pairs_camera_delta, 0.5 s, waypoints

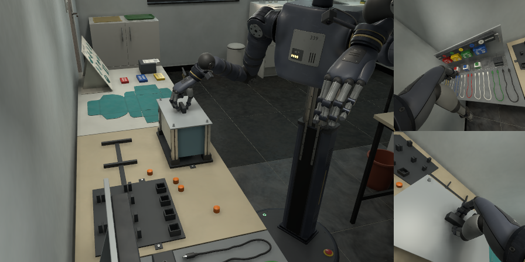R -64 -104 1514, -4 87 50, -96 11 -27, 24, tips 15 27 124, 24 66 125, 7 66 125, -10 41 61, -22 40 55. L 288 -44 738, -1 88 48, 70 -34 63, 96, tips 15 12 123, 21 -106 124, 4 -106 125, -13 -107 122, -28 -104 102. Base. Camera 1638, 1 -88 -48

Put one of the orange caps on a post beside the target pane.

R: position x=+0 y=-13 z=-8 grip=+7 thumb thumb_x=+0 thumb_y=-3 thumb_z=+0 index index_x=+0 index_y=+4 index_z=+0 middle middle_x=+0 middle_y=+4 middle_z=+0 ring ring_x=+0 ring_y=+0 ring_z=+3 little little_x=+0 little_y=+0 little_z=+3 | L: position x=+0 y=+0 z=+0 | base forward=+0 left=+0 turn_left=+0.0
